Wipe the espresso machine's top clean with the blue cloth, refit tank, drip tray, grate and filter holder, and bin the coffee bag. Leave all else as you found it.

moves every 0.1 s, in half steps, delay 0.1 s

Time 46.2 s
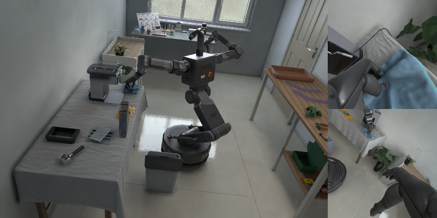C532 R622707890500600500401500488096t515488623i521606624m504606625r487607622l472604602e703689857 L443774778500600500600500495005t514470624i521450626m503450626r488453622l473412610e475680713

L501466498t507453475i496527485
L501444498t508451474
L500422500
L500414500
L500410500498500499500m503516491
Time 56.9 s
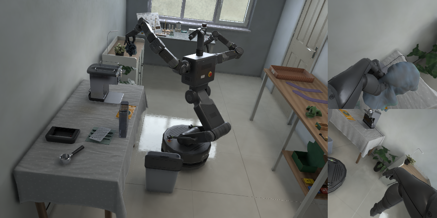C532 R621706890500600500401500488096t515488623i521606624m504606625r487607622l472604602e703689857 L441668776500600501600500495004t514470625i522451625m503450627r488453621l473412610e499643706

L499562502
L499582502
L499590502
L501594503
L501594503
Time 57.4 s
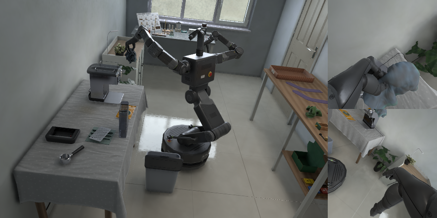C532 R621706890500600500401500488096t515488623i521606624m504606625r487607622l472604602e703689857 L441689776500600501600500495004t514470625i522451625m503450627r488453621l473412610e494651702

L501594503
L501596503
L501596503
L501594503
L503592503
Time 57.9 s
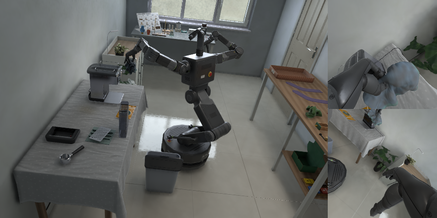C532 R621706890500600500401500488096t515488623i521606624m504606625r487607622l472604602e703689857 L442715777500600500600500495004t514470625i522451625m503450627r488453621l473412610e489660700

L503592503
L501594503
L501594503
L501594503
L501592503
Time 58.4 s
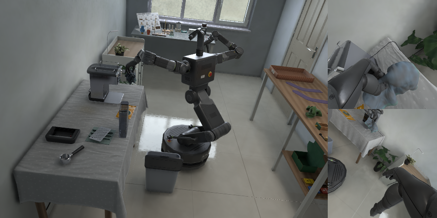C532 R621706890500600500401500488096t515488623i521606624m504606625r487607622l472604602e703689857 L442740778501600500600499495004t514470625i522451625m503450627r488453621l473412610e483667703

L501586503
L502582501
L502566501
L500550500
L500542500
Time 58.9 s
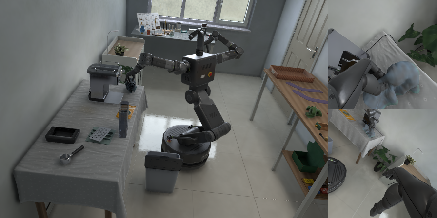C532 R621706890500600500401500488096t515488623i521606624m504606625r487607622l472604602e703689857 L443760778501600500600499495004t514470625i522451625m503450627r488453621l473412610e478672708

L500542500
L500540500
L497534501
L500520500
L500506500
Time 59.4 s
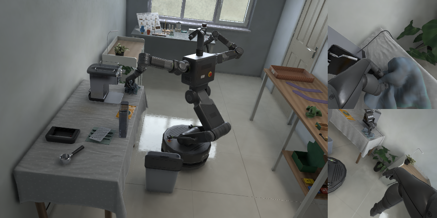C532 R621706890500600500401500488096t515488623i521606624m504606625r487607622l472604602e703689857 L443769778501600500600499495004t514470625i522451625m503450627r488453621l473412610e476675712

hold
hold
Lt506457478i497522489m502512493r499497501
Lt503478491i499502497m501495498r498486502l500502500
Lt501506499i500479501m500475501r499473502l500505500
Lt501517500i500473500m501477500r499475501l500506500
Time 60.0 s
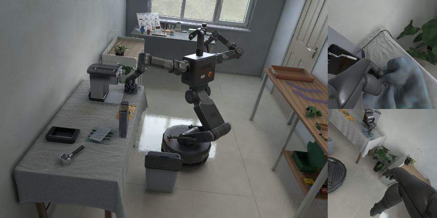C532 R621706890500600500401500488096t515488623i521606624m504606625r487607622l472604602e703689857 L443770778501600501600500495009t514466623i521443626m503441626r486439623l472415610e476675713

Lt501523501i499477499m502482498r501481499l500503499
Lt500514501i499486499m501489498r501492499
Lt500504500i500495499m500494499r501496498
Li500499500m500497500
hold
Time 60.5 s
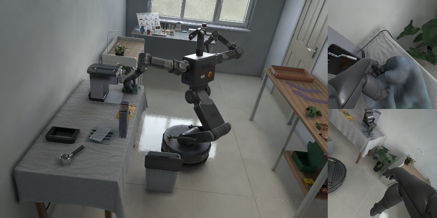C532 R621706890500600500401500488096t515488623i521606624m504606625r487607622l472604602e703689857 L443770778501600501600499495051t515486624i521420625m504420625r487421621l472418609e476675713

hold
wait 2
L500472500t500494500i500505500m500505500r500505500l500506500
L500444500
L500422500i500505500r500505500l501506500
L503416499500502500500t500496500i500505500m500504500r500505500l501506500
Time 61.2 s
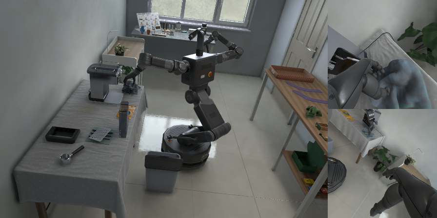C532 R621706890500600500401500488096t515488623i521606624m504606625r487607622l472604602e703689857 L443760778500600501600500495041t515481624i521425625m504425625r487425621l472424609e478673708

L505410498500508500500t500496500i500505500m500504500r500505500l500506500
L509412492498514499500t500496500i500505500m500504500r500505500l500505500
L514426490498524499500t500496500i500505500m500504500r500505500l500505500e529506446
L521444488500532500500t500496500i500505500m500504500r500504500l500505500e528526442
L524460487500536500500t500496500i500505500m500504500r500505500l500505500
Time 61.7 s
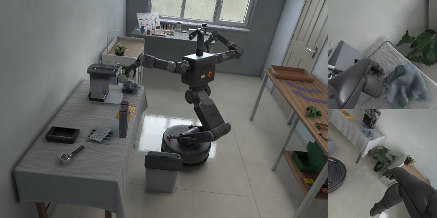C532 R621707890500600500401500488096t515488623i521606624m504606625r487607622l472604602e703689857 L446739776500600501598500479028t515475624i521433625m504431625r487433621l472433609e486674694

L523470489500536500500t500495500i500505500m500504500r500505500l500505500
L525474489500538500500t500495500i500505500m500504500r500505500l500505500
L525472489500538500500t500495500i500505500m500504500r500505500l500504500
L524472487498536499500t500495500i500505500m500504500r500505500l500505500
L524472487498536499500t500495500i500505500m500504500r500505500l500505500
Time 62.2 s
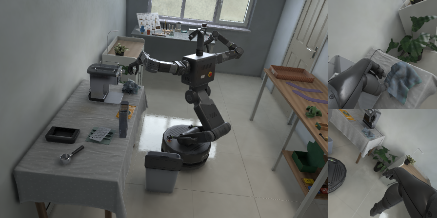C532 R621706890500600500401500488096t515488623i521606624m504606625r487607622l472604602e703689857 L453732773501600500585499447014t515468625i521441625m504438625r487441621l472440609e495672685

L524472487500536500500t500495500i500505500m500504500r500505500l500505500
L522472486500536500500t500495500i500506500m500504500r500505500l500505500
L522474486500536500500t500495500i500506500m500504500r500505500
L523474489500538500500t500495500m500505500
L523474489500538500500t499495500m500505500
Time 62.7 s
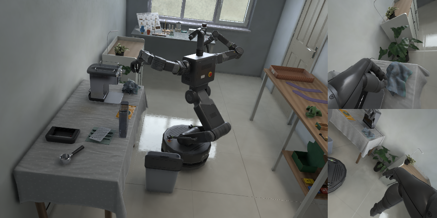C532 R621706890500600500401500488096t515488623i521606624m504606625r487607622l472604602e703689857 L460725769500600500562500422000t515461625i521448626m504444625r487448622l472447609e505667679

L523472489500538500500m500505500
L523472489500538500500t500494498i500504499m500500499
L524474487500536500500t501491497i500505498m500501499
L524474487500536500500t501495498i500504499m500499500
L521474488498538499500t501495498
